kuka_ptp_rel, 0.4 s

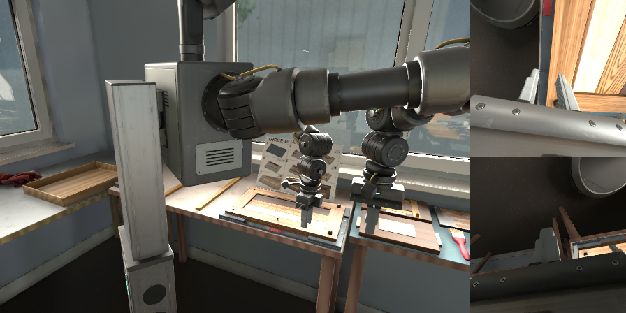R joints 110 53 -126 133 -67 -4 -51, 381 -344 212, 0 0 -100, -59 81 0, 0. L joints 80 -13 -112 79 -69 -6 120, 426 -71 72, 0 0 -100, 89 45 0, 30. Torso joints 815. Base. Camera -205 -734 593, 44 85 -30, 89 -46 0

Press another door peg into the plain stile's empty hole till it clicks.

R: PTP_REL {A1 -0.07, A2 -0.17, A3 0.02, A4 -0.17, A5 0.03, A6 0.06, A7 0.00}
R: GRIP(0.1)
L: PTP_REL {A1 0.94, A2 2.24, A3 0.93, A4 3.99, A5 -0.84, A6 -0.62, A7 1.43}
